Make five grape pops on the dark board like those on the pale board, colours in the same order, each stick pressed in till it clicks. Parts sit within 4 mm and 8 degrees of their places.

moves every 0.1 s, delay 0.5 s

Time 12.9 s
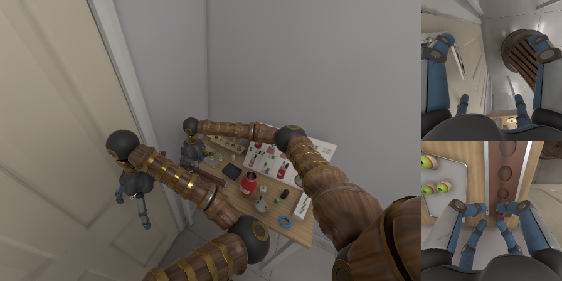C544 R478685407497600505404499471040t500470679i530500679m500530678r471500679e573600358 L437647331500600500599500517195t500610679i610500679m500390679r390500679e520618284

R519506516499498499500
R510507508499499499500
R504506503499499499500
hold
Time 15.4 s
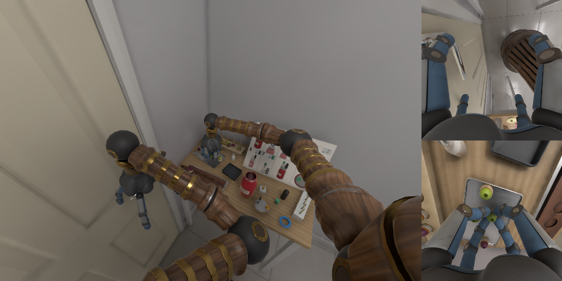C544 R500696425500600500406501466018t500482678i518500679m500520678r480500679e576603356 L437648331500600500599500517195t500610679i610500679m500390679r390500679e520618283

R481482471500502500500
R475488462500502500500
R473490459499502500500
R473491461499502500500e492500502
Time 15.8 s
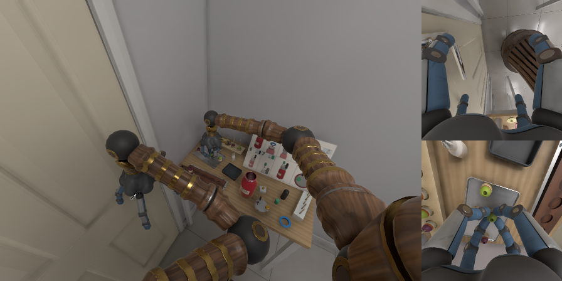C544 R499689423500600501405500468018t500483678i517500679m500520678r480500679e578599357 L437648331500600500599500517195t500610679i610500679m500390679r390500679e520618283

R475492463e492499502
R478495468499501500500e490501502
R482499473499502500500
R488502482500502500500
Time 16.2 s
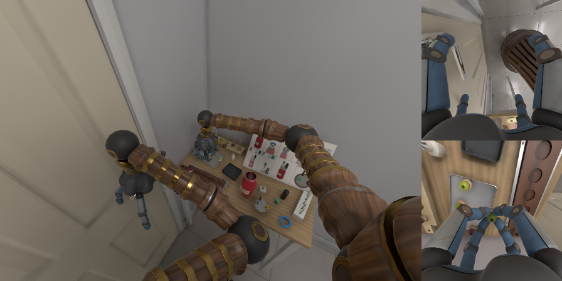C544 R489683409500600501404500471018t500483678i517500679m500520678r480500679e579599357 L437648331500600500599500517195t500610679i610500679m500390679r390500679e520618283

R494505491
R498505496499501500500
R499502498
hold
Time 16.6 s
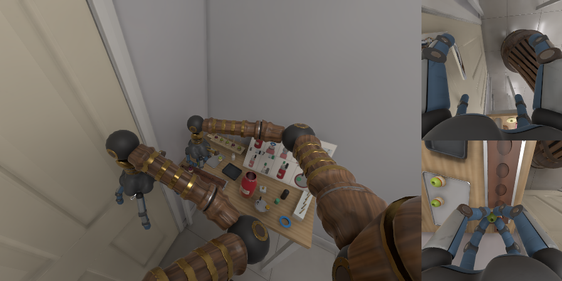C544 R480681395500600501404500473018t500483678i517500679m500520678r480500679e576598358 L437648331500600500599500517195t500610679i610500679m500390679r390500679e520618284

hold
hold
R500507498
R500514497
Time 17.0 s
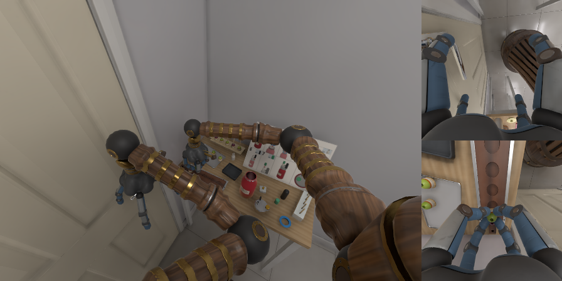C544 R478683393500600500403500475018t500483678i517500679m500520678r480500679e575600357 L437648331500600500599500517195t500610679i610500679m500390679r390500679e520618283

R500516497
R500515499
R500512499
R499509498
R499506498
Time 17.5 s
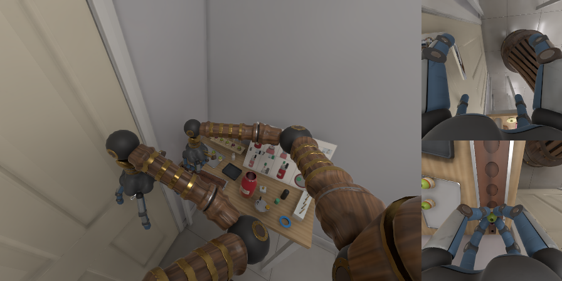C544 R478685393500600500403500475018t500483678i517500679m500520678r480500679e575602357 L437648331500600500599500517195t500610679i610500679m500390679r390500679e520618284

R499505499
hold
hold
Rt500506497i491500495m499492496r509499495
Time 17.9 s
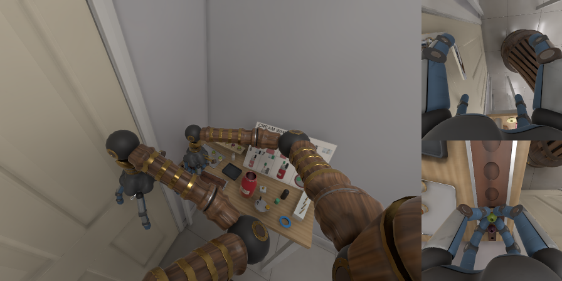C544 R479692393500600500403500475018t500483678i517500679m500520678r480500679e574605356 L437648331500600500599500517195t500610679i610500679m500390679r390500679e520618283

Rt500502499i497500499m500497499r503499499
Rt500499500i501500500m500501500r499500500
Rt500499500i501500500m500501500r499500500
Rt500498500i502500500m500502500r498500500
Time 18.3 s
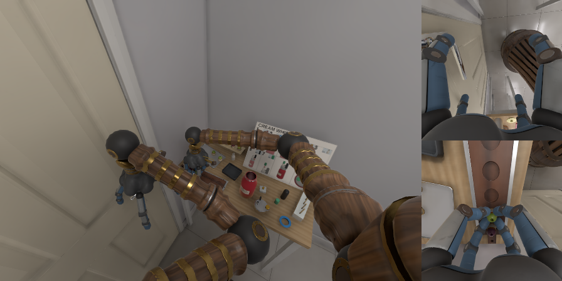C544 R478694393500600500403500475018t500483678i517500679m500520678r481500679e574606356 L437648331500600500599500517195t500610679i610500679m500390679r390500679e520618284

Rt500498500i502500500m500502500r498500500
Rt500493500i507500500m500506500r494500500
Rt500490500i510500500m500509500r491500500
Rt500492500m500507500r493500500
Ri505500500m500503500
R500498499
